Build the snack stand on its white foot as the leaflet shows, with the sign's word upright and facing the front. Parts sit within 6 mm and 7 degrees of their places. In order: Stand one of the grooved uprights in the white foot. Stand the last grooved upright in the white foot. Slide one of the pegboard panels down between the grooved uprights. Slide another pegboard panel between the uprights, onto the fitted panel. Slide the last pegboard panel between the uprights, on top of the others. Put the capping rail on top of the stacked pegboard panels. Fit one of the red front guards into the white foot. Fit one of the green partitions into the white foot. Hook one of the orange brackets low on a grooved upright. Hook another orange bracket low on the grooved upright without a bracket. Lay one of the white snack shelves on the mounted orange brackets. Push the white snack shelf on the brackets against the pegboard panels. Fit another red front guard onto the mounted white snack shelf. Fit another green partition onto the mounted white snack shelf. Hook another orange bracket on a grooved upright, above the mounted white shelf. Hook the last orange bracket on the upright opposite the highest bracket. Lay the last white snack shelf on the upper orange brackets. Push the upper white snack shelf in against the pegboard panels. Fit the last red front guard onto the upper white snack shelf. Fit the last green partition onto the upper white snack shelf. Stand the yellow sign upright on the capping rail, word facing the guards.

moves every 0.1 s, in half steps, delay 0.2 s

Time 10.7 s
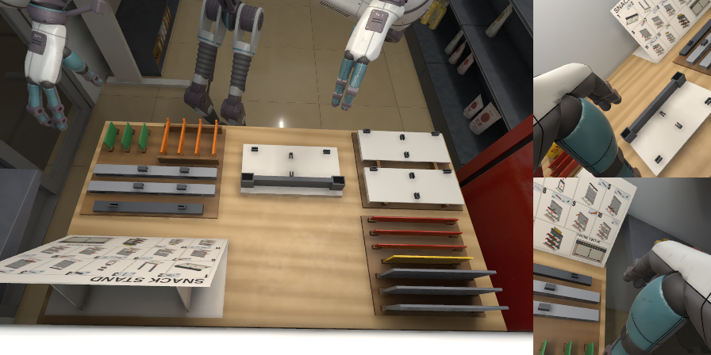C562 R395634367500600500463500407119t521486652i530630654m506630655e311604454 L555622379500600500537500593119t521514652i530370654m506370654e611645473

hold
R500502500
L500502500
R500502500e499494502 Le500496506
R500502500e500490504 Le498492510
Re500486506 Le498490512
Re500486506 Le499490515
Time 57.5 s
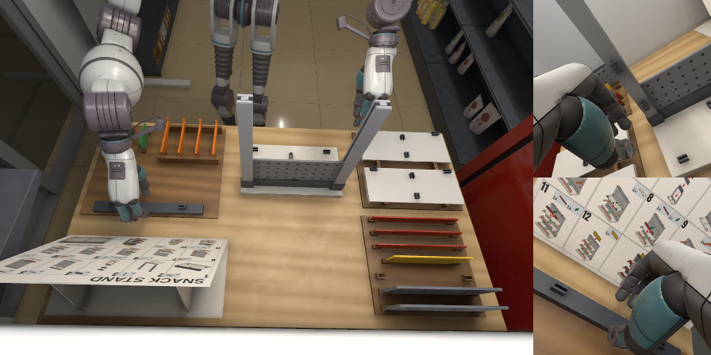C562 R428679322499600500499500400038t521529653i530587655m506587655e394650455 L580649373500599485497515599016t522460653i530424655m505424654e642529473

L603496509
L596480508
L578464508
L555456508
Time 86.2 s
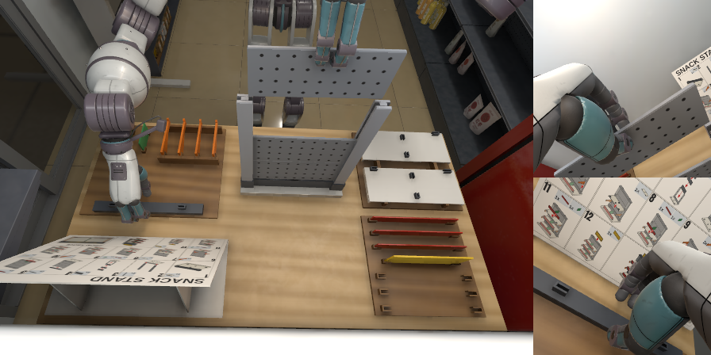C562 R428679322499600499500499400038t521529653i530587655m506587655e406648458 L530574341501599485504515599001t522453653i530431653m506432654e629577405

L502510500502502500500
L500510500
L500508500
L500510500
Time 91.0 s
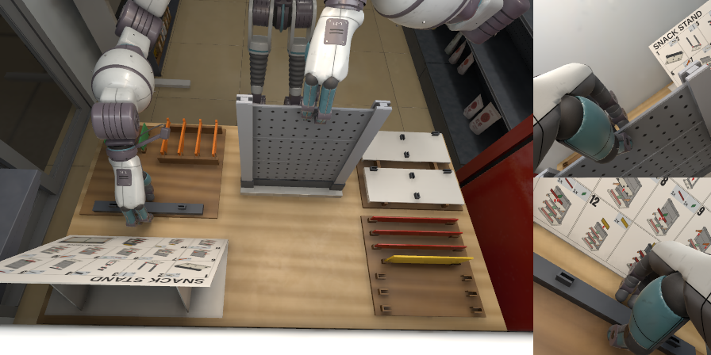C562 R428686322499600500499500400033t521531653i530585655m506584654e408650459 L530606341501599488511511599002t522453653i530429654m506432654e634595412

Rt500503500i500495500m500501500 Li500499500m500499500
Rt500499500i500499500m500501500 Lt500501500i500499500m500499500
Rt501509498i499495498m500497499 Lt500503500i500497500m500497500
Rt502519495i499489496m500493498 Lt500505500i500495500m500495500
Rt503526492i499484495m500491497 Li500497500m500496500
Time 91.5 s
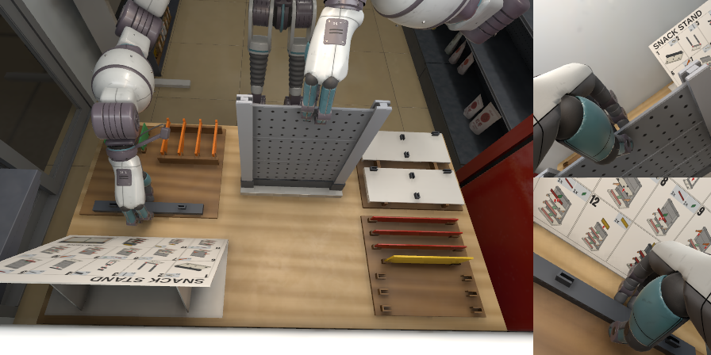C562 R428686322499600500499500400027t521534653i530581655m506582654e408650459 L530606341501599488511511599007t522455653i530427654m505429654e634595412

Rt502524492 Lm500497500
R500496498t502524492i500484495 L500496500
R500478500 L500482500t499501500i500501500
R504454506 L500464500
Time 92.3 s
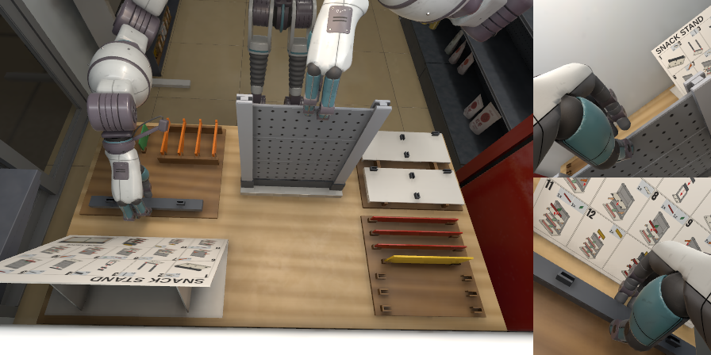C562 R430675325499600500499500400023t521537653i530580654m506581654e405648460 L530599341501599488512511599015t521460653i530425654m505425654e633591410

R537414561 L568456469e536478515
R539410559 L585468461e546484523
R541410557502500500500 L595494456e555496533
R543410555 L595518456e555508537
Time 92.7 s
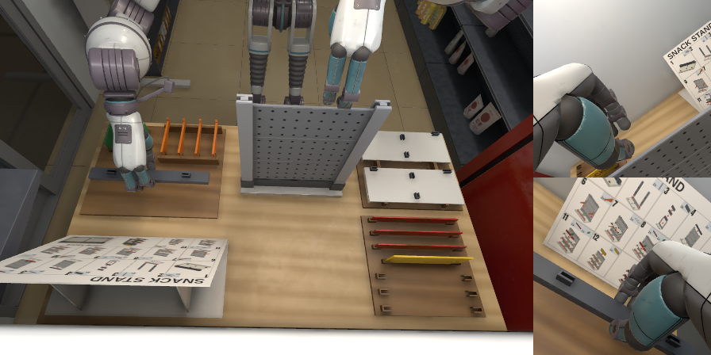C562 R438654339499600499499499400023t521537653i530580654m506581654e400646463 L544587335501599489511511599015t521460653i530425654m505425654e640585413

R543406551 L591536459e553518539
R545408547 L587550463e549524541
R551406541 L581562467498500500500e547528543
R555404533 L578568469496498500500e545530545
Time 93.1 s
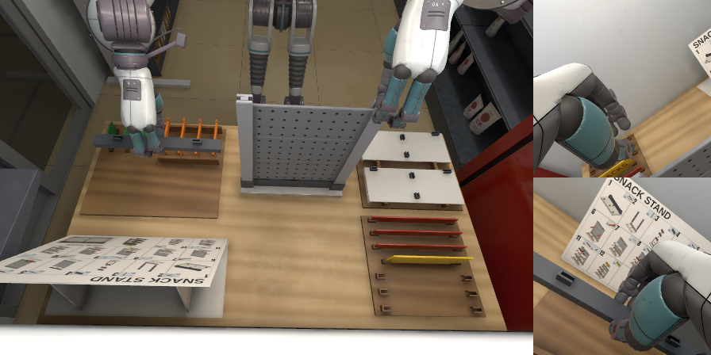C562 R446637349498600498499498400023t522537653i530580654m506581654e399643460 L562593327501599489511511599015t521460653i530425654m505425654e652589421

R558406527e519464436 L576578475494496500500e543534547
R564406519e499434432 L572578477492496502500e543534549
R570406511e483406428 L568580481490496502500
R574412503e483392428 L566586485488496500500
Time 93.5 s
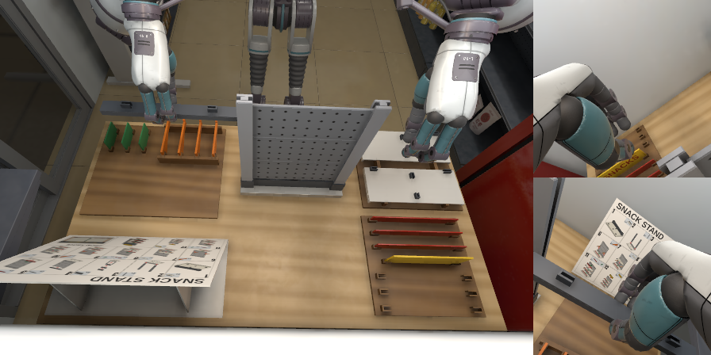C562 R458617356499600499499499400023t521537653i530580654m506581654e401634448 L578608321501599486510514599015t521460653i530425654m505425654e661595431

R580418495500500500500e493388428 L564588487488496502500
R584422487e505386428 L564588489488494502500
R590432481e515388430 L564592491488494502500
R596438478e525388432 L562592493488494502500
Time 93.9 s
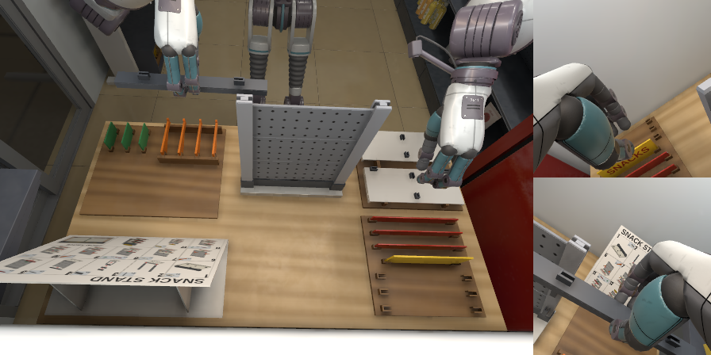C562 R474599356497600498499498400023t521537653i530580654m506581654e399611432 L593626317500598479507521597015t521460653i530425654m505425654e668602442

R600446474e533390437 L560592497488496500500
R602452472e539390443 L556592499490496500500
R604464470e549398447 L554594499492496502500
R606474470e567430447 L548598501494498502500
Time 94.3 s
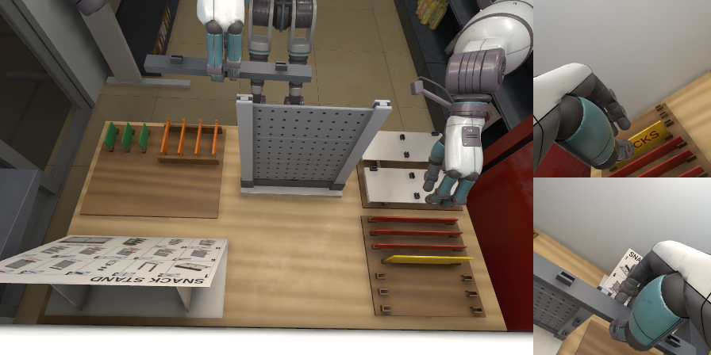C562 R494587351497600499498499400023t521537653i530580654m506581654e406587418 L606646316501596471504529596015t521460653i530425654m505425654e673609452

R608490470e583468449 L536600501496498500500
R606502470498498500500e585490455 L524594502
R586518477t501523493m501491497e569502467 L512572500
R562532485e548512481 L504548500
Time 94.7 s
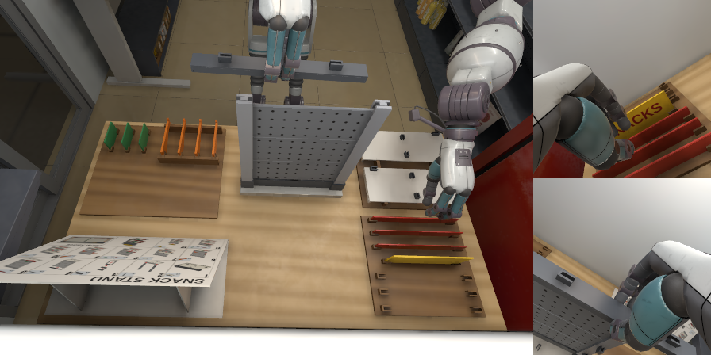C562 R517583345498600499499499400023t521537653i530580654m506581654e423577408 L615667316501595468502532595015t521460653i530425654m505425654e673615458

R532540493 L498522502
R510536498 L498504502
R500524500 L498500502
hold
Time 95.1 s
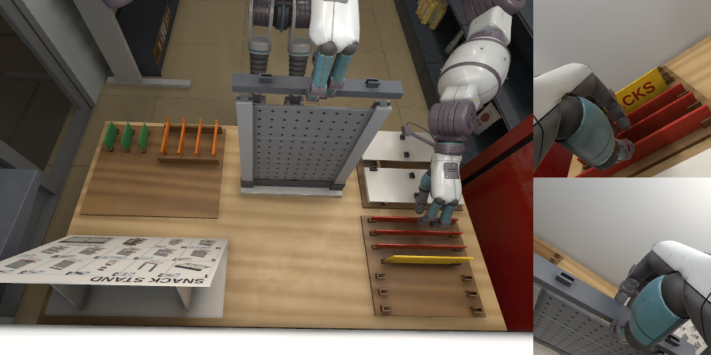C562 R528590342497600499499499400023t521537653i530580654m506581654e430580405 L616676316501595467502532595015t521460653i530425654m505425654e672618458

hold
hold
hold
hold
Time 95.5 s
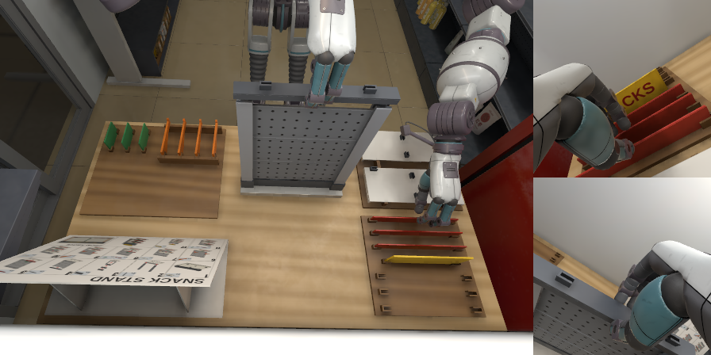C562 R528592342497600498499498400023t521537653i530580654m506581654e429581405 L616676316501595468502532595015t521460653i530425654m505425654e672618458

R498502500 L500502500t500499500i500499500
R500506500500502498500 L500506500t501496499i500501500m500501500
R500510498502504498500 L498510502t500499500i500500501
R500510498 L498512502t500499500i500499500m501500500
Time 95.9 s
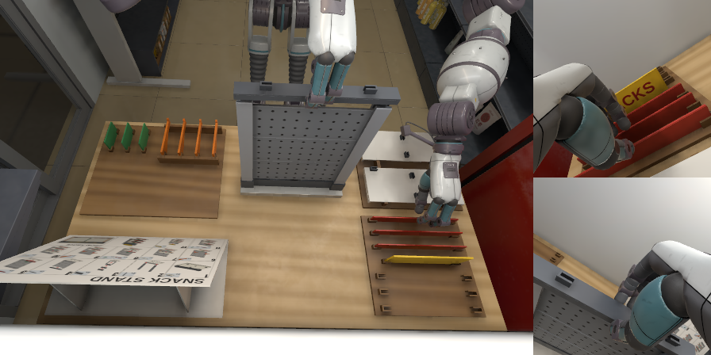C562 R528592342497600498499498400023t521537653i530580654m506581654e429582405 L616676316501595468502532595015t521459653i530424654m505425654e672619458

R500506500 L500512500t500501500i500501500
R500504500 L500510500t500501500i500501500
R500504500 L498510500
R500506500 L498510500
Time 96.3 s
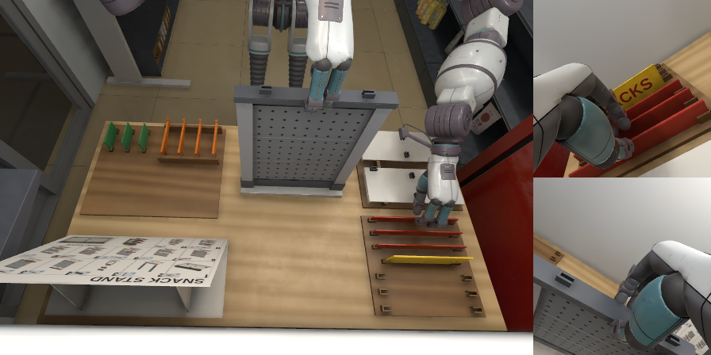C562 R528594342498600499497499400023t521537653i530580654m506581654e429583406 L616679316501595468502532595013t522458653i530425654m506425654e671620458

R500506500 L498512500502500500500
R500504500 L500512500
R500504500 L500512500
R500506500 L500512502
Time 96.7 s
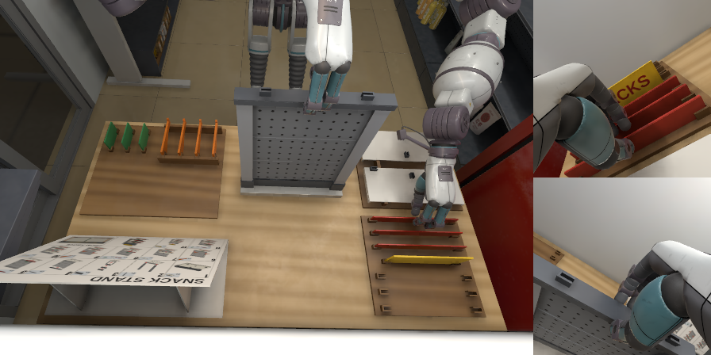C562 R528596342498600499497499400023t521537653i530580654m506581654e429584406 L616682316501595468502532595013t521459653i529425655m506425654e670621458

R500508500 L500510500
R500508500
R500508498
R500506498 L500500502
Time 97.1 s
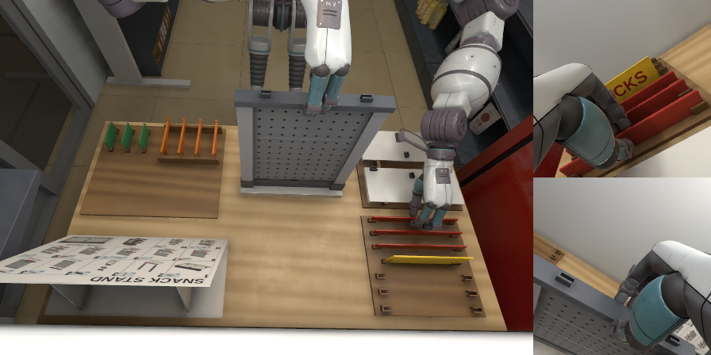C562 R528597342498600499497499400023t521537653i530580654m506581654e429585406 L616684316501595468502532595013t521459653i529425655m506425654e670622458

hold
hold
hold
R500500498
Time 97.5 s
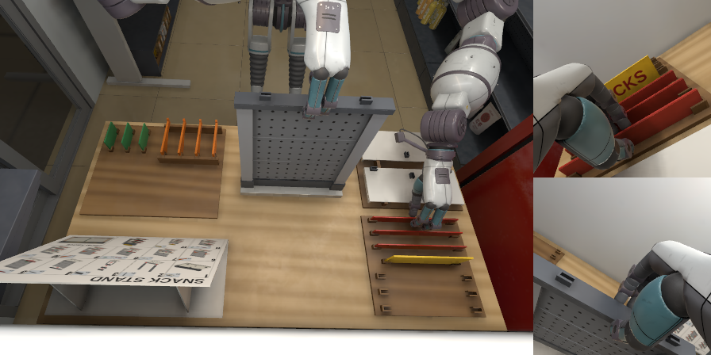C562 R528598341498600499497499400023t521537653i530580654m506581654e429585406 L616684317501595468502532595013t521459653i529425655m506425654e670622458

hold
R500500500
hold
Rt503523493i500485496
hold
